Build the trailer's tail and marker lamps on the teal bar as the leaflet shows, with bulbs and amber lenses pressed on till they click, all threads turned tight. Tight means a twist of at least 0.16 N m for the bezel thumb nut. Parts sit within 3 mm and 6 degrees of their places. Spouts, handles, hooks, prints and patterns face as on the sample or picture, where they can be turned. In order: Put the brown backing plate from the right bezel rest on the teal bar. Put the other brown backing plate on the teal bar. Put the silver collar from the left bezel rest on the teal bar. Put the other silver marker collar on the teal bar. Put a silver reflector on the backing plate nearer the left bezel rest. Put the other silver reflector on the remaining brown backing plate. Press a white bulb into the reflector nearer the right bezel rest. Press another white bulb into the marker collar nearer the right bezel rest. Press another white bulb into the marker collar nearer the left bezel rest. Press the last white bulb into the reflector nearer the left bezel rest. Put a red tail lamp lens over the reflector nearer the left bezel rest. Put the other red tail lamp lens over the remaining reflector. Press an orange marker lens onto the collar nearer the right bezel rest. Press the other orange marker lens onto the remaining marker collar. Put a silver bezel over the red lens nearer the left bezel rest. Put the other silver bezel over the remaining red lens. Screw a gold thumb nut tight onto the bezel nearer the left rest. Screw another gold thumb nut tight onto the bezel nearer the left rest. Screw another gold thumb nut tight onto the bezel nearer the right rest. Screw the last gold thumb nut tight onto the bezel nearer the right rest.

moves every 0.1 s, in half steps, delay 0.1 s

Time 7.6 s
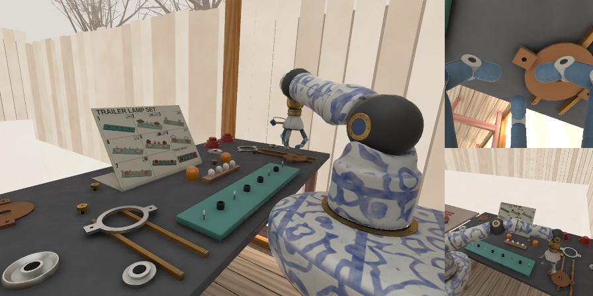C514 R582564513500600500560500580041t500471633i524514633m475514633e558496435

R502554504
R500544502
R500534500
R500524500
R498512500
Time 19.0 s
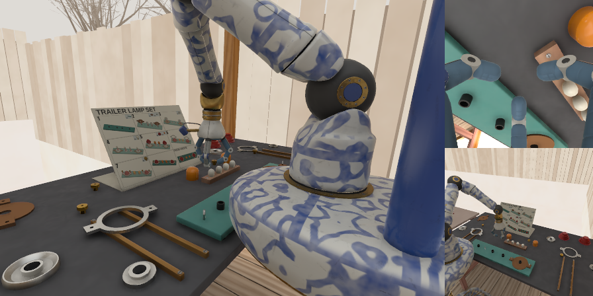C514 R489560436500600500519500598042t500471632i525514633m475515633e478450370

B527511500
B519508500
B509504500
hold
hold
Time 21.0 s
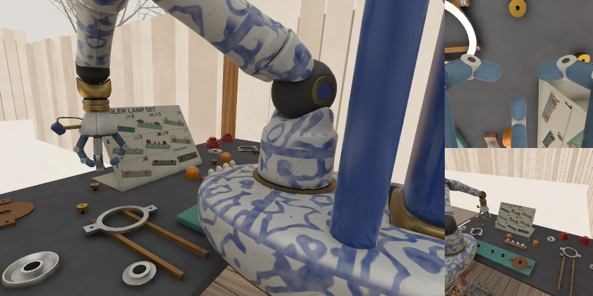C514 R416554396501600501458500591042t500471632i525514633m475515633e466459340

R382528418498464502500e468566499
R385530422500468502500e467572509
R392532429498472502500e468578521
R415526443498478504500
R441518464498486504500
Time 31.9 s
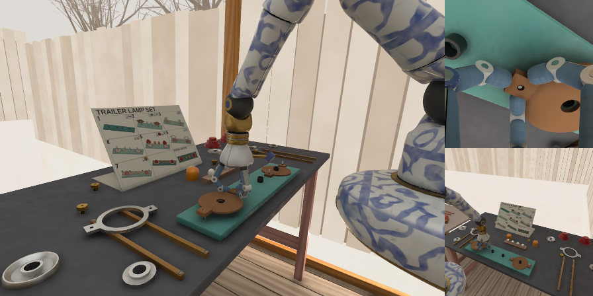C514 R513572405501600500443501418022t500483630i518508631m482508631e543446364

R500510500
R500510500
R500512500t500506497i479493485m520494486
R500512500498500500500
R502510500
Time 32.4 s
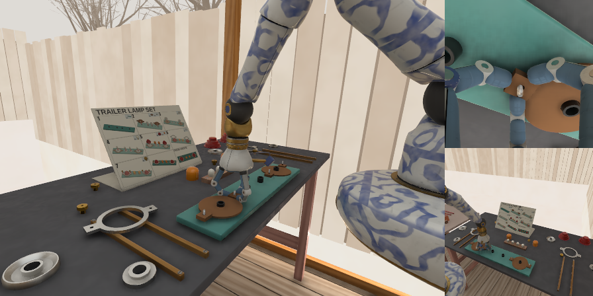C514 R513575405501600500443500418022t500483630i518508631m482508631e542448366

hold
hold
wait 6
Rt500503499i489496494m511496494
Rt500500499i499500500m501500500
Rt500499500i501500500m499500500
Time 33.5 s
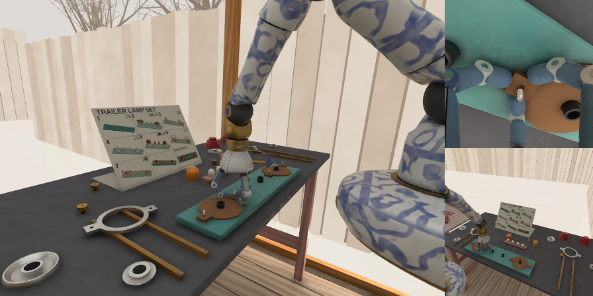C514 R513576405501600499443500418023t500483630i519508632m481508631e542448366

Rt500498500i501501500m499501500
Rt500498500i501501500m499501500
Rt500497500i502501500m499502500
Rt500493501i505504501m495505501
R498500500t500493502i506506501m494506501
Ri505506501m494506501
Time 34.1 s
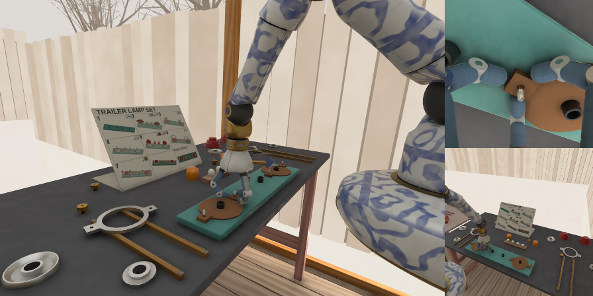C514 R513576405501600499443500418036t500475632i523512632m477512632e542448366

Ri504505501m495505501
Rt500498501
Rm498503502
Rt500498501m499502502
Rt500499500m499500501
Rt500504498i495497498m504497498
Rt500508496i489493495m510493495
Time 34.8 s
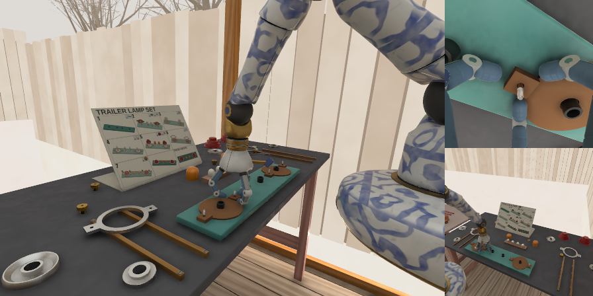C514 R512575405501600499443500418043t500473632i526515632m474516632e542448366

Rt500512495i484490492m515491492
Rt500496502i502501502m499501502
R502496500t500492504i505504504m496503504
R502474500t500491504i506505504m495504505
R500452500502500502500t500497501i503502501m497502502
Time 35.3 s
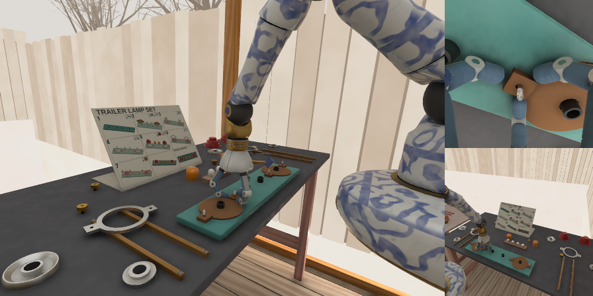C514 R513574405501600499443500418039t500472633i524514633m476514633e543447366

R500442500m500501500
R500446500m501500499
R500466500
R500486500
hold
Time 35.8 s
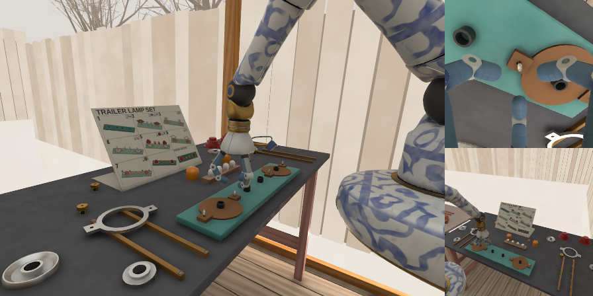C514 R513563405500600500443500418041t500472633i525514633m476515633e548440363

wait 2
Rt500494506i505503506m494503506
Rt500479513i519511514m480511514
Rt500460514i531518514m469518514
Rt500459508i535520508m465520508
Rt500472501
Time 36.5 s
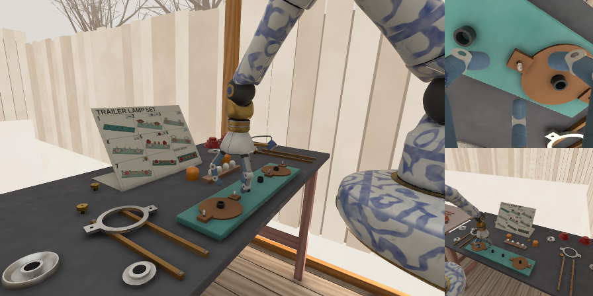C514 R513563405500600500443500418099t500441648i549528648m451528648e548440363

Rt500484498i516509498m484509498
hold
hold
R491486487500506500500
R479472468500514500500t500506500i498499500m502499500
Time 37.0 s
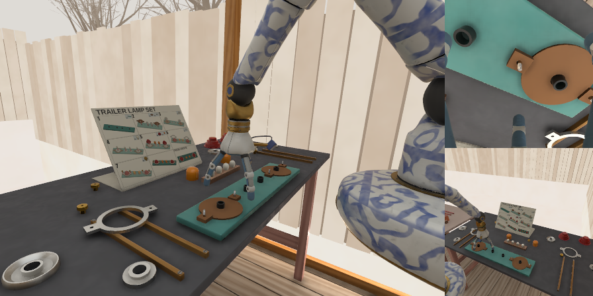C514 R513563405500600500442500418142t500418647i570541647m430541647e548440362

R460466436500526500500t500512500i493496500m507496500e506494440
R443468410500536500500t500512500i490494500m510494500e500502422
R428472390500546500500t500509499i491495499m509495499e497510413
R425478384500552500500t500506499i491495499m509495499e494520415
R423488380500558500500t500505500i491495500m509495500e490532419
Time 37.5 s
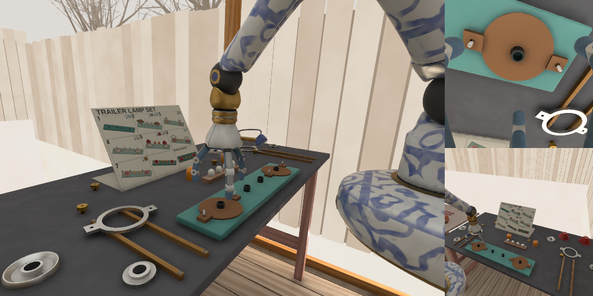C514 R499555384500600500420500440120t500432647i559534647m441534647e548441342

R421498380500560502500t500505500i490494500m510494500e486542422
R423512380498558502500t500506500i489494500m510494500e481554428
R425522382498556502500t500507500i490494500m510494500
R427532388498552502500t500508500i490494500m510494500
R432536397498544502500t500508500i490494500m510494500
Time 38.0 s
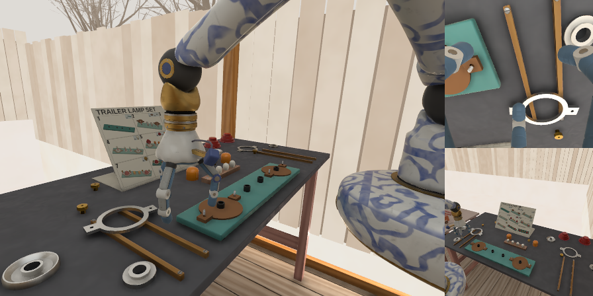C514 R478557352501600501401501488091t500442647i544526647m456526647e543456324

R448530420498532502500t500508500i490494500m510494500
R465522446498520502500t500508500i490494500m510494500
R482512474t500510500i490494500m510494500
R493504493500502502500t500512500i495497500m505497500
Rt500512500i496498500m504498500
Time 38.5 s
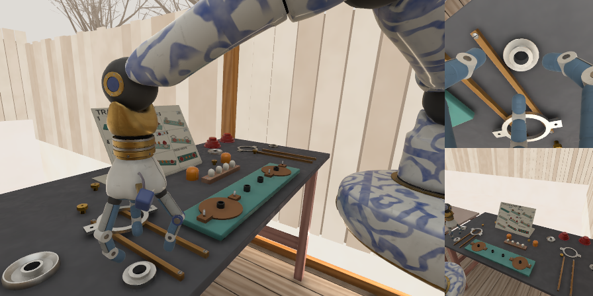C514 R468563337500600500400500508058t500456647i529517647m471517647e540466320

Ri499500500m501500500
Rt500502499i494496498m506496498
Rt500502500i499499500m501499500
Ri499499500m501499500
Rt500506499i495497499m505497499
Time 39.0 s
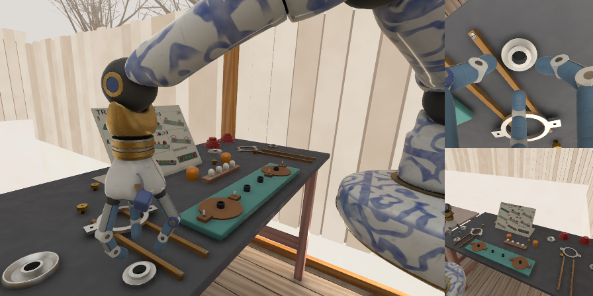C514 R468563337500600501400500508046t500466646i525514646m475514646e540465320

Rt500503500i501501500m499501500
hold
Ri504502501
hold
R500510502
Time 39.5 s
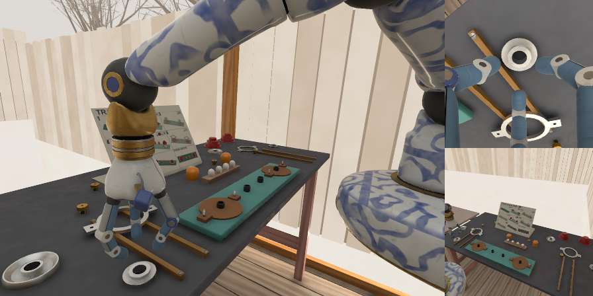C514 R468563337500600501400500508045t500469646i526515646m474515646e540465320

R500528502e490520497
R500542502e486528497
R498546502498500500500e486530499
R498542502e488526503
R500532500
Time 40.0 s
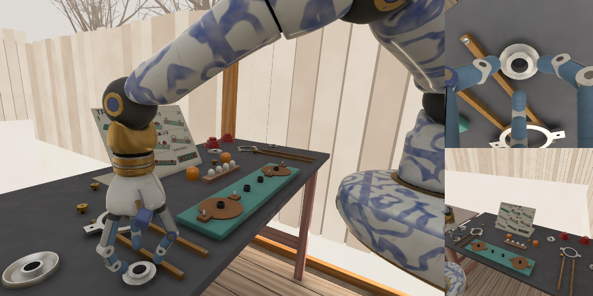C514 R468571337500600500400500508045t500469646i527515647m474515646e537472320

R502520500
hold
hold
Rt500502500i497499500m501499500
R500500500t500508500i493496500m506496500
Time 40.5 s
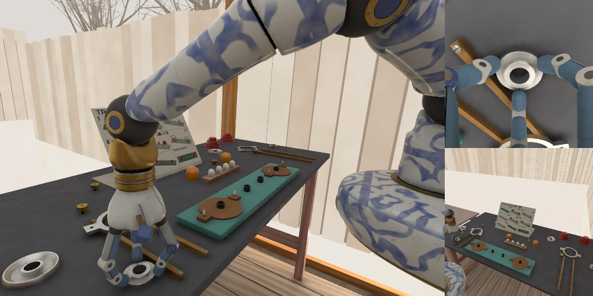C514 R468575337500600500400500508045t500469646i526515647m474515646e537473320

Rt500511500i490494500m509494500
Ri493496500m504498500
Rt500502498i495497497m505498497
Rt500506496i490494494m510495495
Rt500509495i486492492m514492493
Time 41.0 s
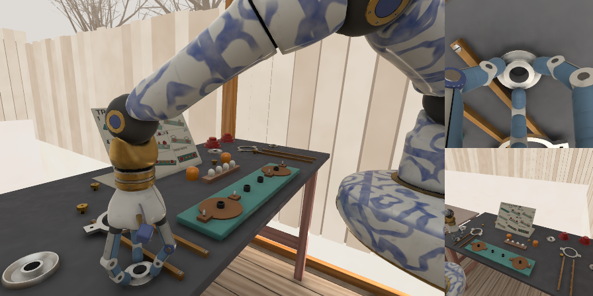C514 R468575337500600500400500508038t500474647i523513647m475514647e537473320

Rt500508496i487493494m512493494
Rt500506497i490495496m509495496
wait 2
R500476502
R503454506
R519446528500496500500
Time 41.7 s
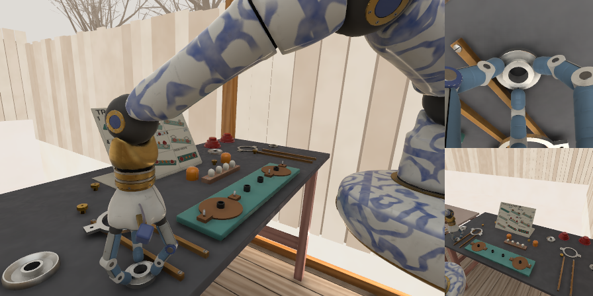C514 R467572338500600500400500508038t500473646i523513647m475513646e538470320

R537452554500490498500
R554454584500484498500t500508498i488494495m512494496e522436524
R568456605502482500500t500509497i487493494m513493495e523432534
R577462616502480500500t500510497i486493494m514493495e524432547
R579468618500478498500m514493494e523438556
